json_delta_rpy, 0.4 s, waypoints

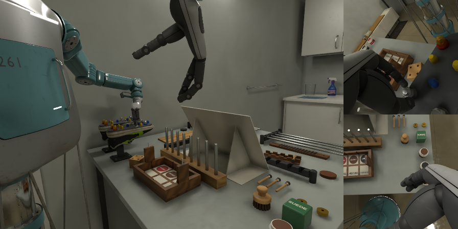R 412 -6 423, -72 23 -65, 69 19 -70, 96, tips 15 -12 123, 21 106 124, 4 106 125. L 149 602 187, 0 0 -100, -31 95 0, 11, tips 15 -29 124, 20 -64 126, 6 -45 62. Base. Camera 482 -394 416, -13 97 -18, 99 13 -4

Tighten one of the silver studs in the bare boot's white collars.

{"right": {"thumb": {"thumb_x": 0.0, "thumb_y": 0.1, "thumb_z": 0.0}, "index": {"index_x": 0.0, "index_y": -0.1, "index_z": 0.0}}, "left": {"position": {"x": -0.2, "y": 0.0, "z": 3.9}, "rotation": {"roll": 0.0, "pitch": 0.0, "yaw": 15.0}, "thumb": {"thumb_x": 0.0, "thumb_y": 1.0, "thumb_z": 0.0}, "index": {"index_x": -4.5, "index_y": -1.7, "index_z": -1.0}, "middle": {"middle_x": 0.0, "middle_y": 2.4, "middle_z": 9.7}}, "base": {"forward": -0.1, "left": -0.1, "turn_left": 0.0}}
